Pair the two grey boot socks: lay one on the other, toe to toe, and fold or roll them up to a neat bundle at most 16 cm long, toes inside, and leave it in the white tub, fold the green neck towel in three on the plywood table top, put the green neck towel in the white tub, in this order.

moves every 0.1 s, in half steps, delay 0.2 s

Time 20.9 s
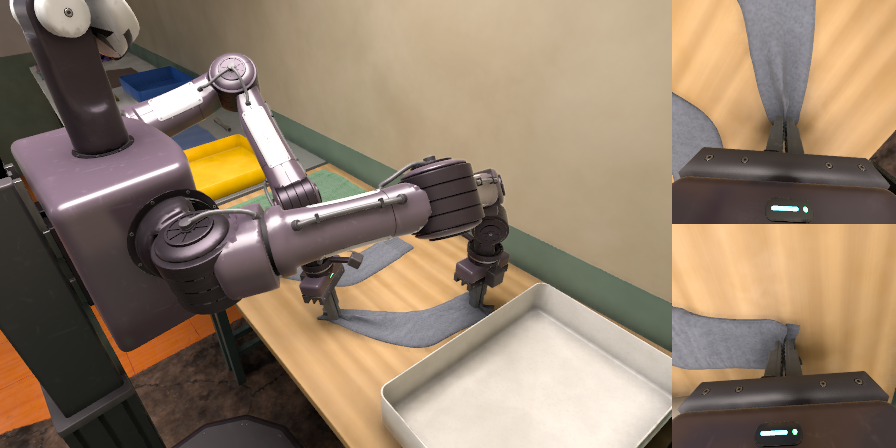C535 R568676418500600500585500553003e529573362 L490676413518598492460500408003e444560467

R477426539 L494428548502500503500
R469430549 L488430558503500505500e457450526
R452448557500498500500 L467448557502496508500e455458527
R435468560500494500500e483480543 L446470551502492508500e454474532
R424486560500492500500 L432486545503492505500e453484535
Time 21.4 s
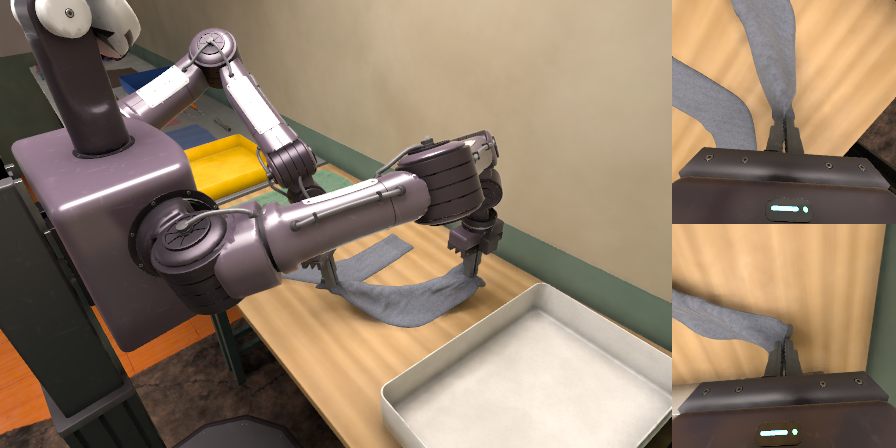C535 R564659426500600500585500553003e528566365 L489659423516599493460500408003e435548473

R419492560500492500500 L423496543503492505500e453488535
R418498558500492500500 L421500540501492506500e452492533
R421502559500492500500 L423502539502492508500
R425508561500492500500 L428506543504492507500
R432516562500494500500 L436516545504492507500
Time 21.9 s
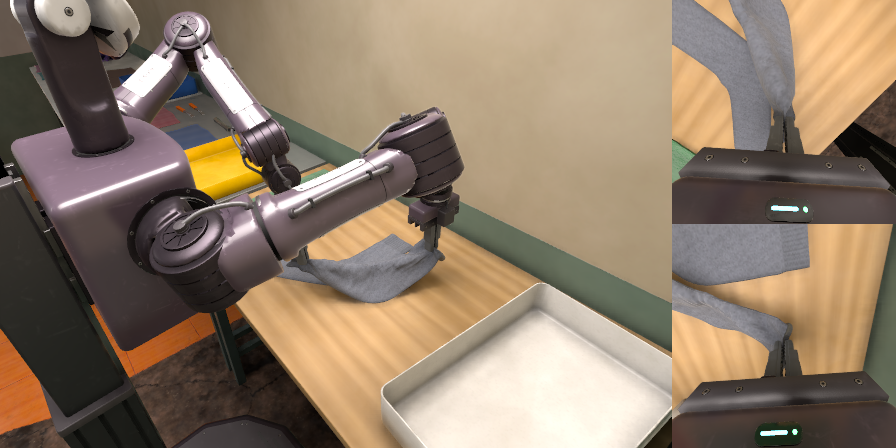C535 R545655443501600500581500559003e523563375 L471655436510599496467500406003e421543483

R450530560501496502500 L451532550501494506500
R468544559 L468546552501498506500
R481554553 L481554553503500505500e490542527
R488556549 L487556552503500505500e489560532
R492550545 L490550546503500505500e486564534
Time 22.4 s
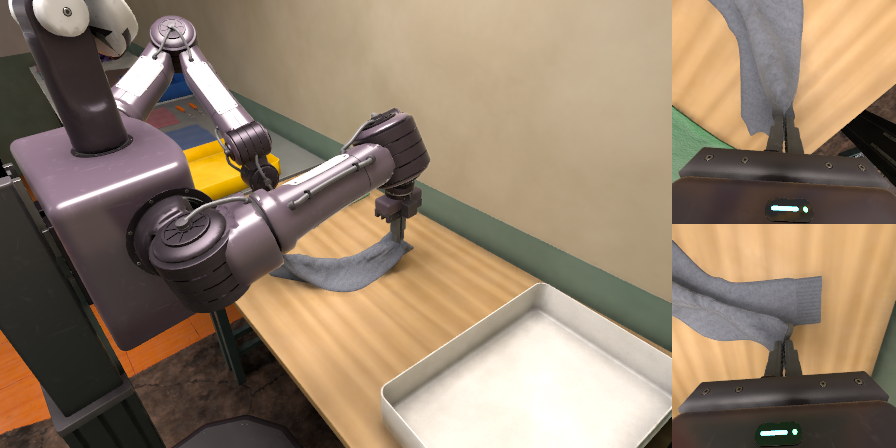C535 R529662461500600500578500563003e515569391 L456662450504600498472500404003e411546491

R491542536 L492542537502500503500e486556527
R491530524 L494532525e486546520
R495522515501500497537 L495522515500500500537e486540515
R499512505 L498512508e490530511
R500504500 L498506501e498522504
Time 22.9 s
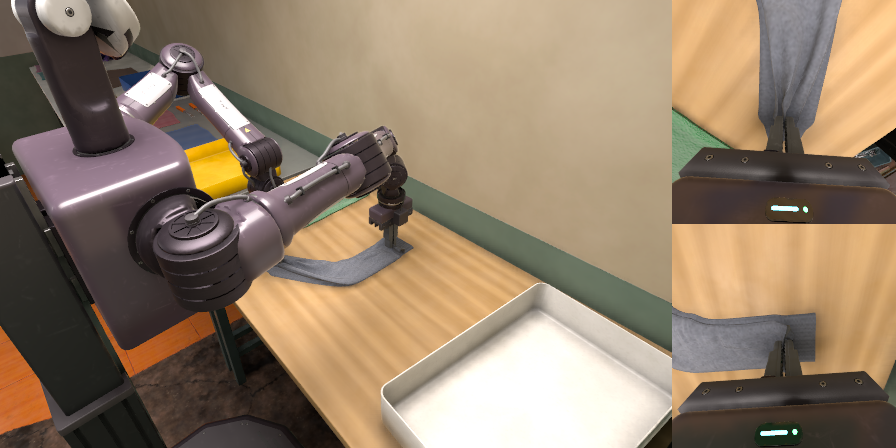C535 R526675473500600500578500563003e503581405 L453675462500600500471500404003e407561499

R501504497 Le501514502
R501502495
hold
hold
hold
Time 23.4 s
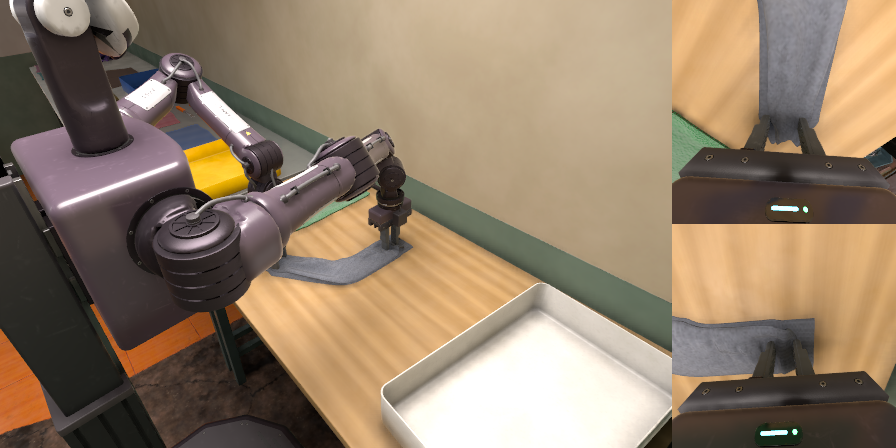C535 R527677474501600500578500563031e499583407 L453677463500600500471500404040e405566501

hold
hold
hold
L504500495
hold
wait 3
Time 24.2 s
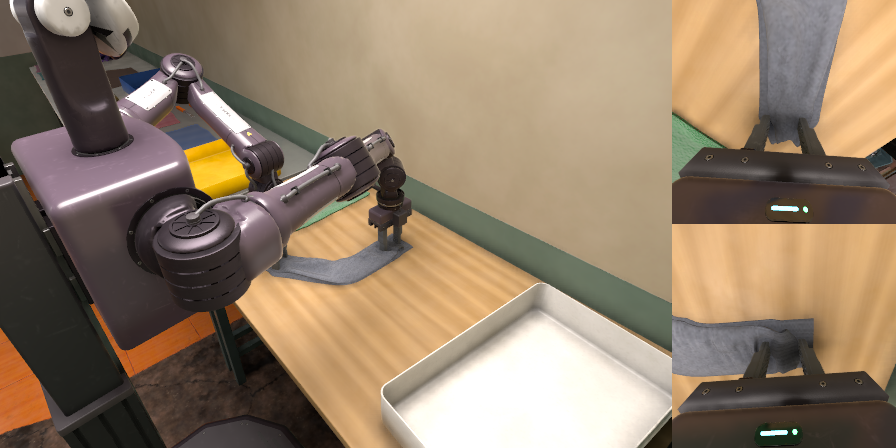C535 R527677474501600500578500563040e500583407 L453677463500600500471500404040e405566501

R498480492 L500478496
R494458490 L500456496
R484440481500506500500 L500438504502504499500
R470434474500512500503 L500434516500512500500
R447454462500524500500 L498450532501524502500
R426482451500536500505e542476454 L499472545501534502503e474478499
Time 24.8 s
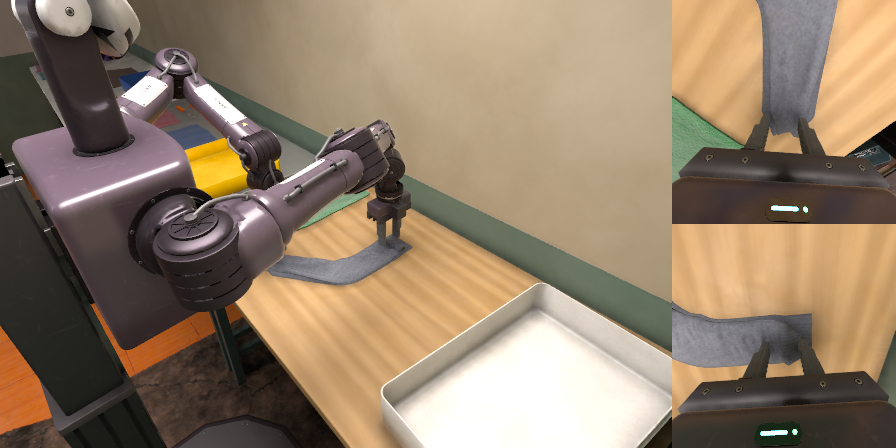C535 R525669473501600500579500561040e504577404 L454669463501600500470500405040e402561501

R417496447501540502500e534482459 L499486552500540500500e474484499
R415498448501540502503e522482471 L498488555500540500504e473492502
R414498449498542501500e515488479 L496488556500540500500e474508506
R415500448498540501500e508488486 L497490553502540499500e476512507
R421508449501538502500e507496489 L498492550502538499500
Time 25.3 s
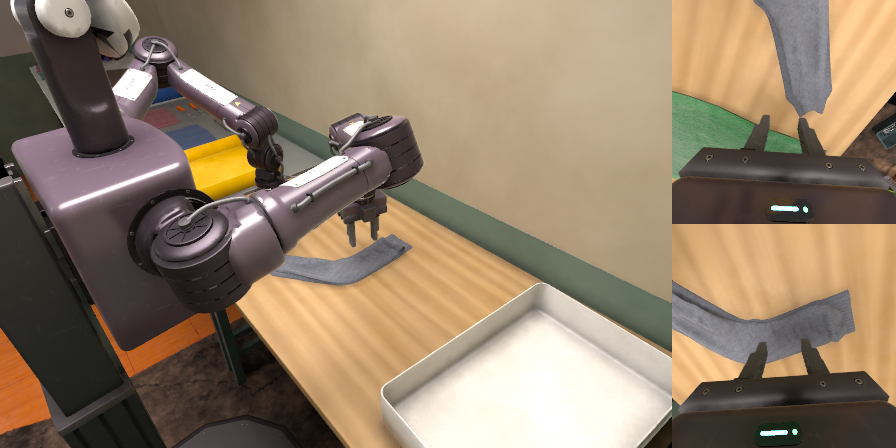C535 R506663461501600501594499533048e515569391 L453661476500600500442500419042e393556501

R432516457501534502500e506510494 L498492543501532502500
R460526472498520501500 L499496526501518502500
R487532489498506501500 L499502510
R498520497 L501504502
R499506498
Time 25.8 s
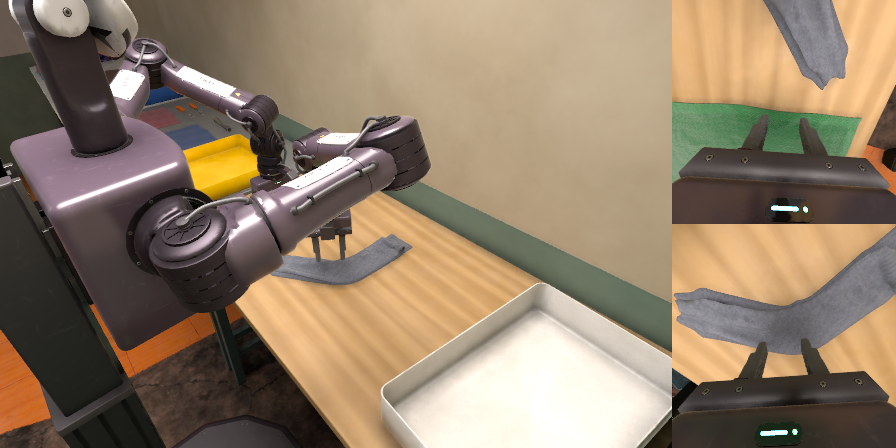C535 R487666450501600500600499503048e517569389 L453659489500600500420500440044e388557502

hold
hold
hold
hold
R502498496
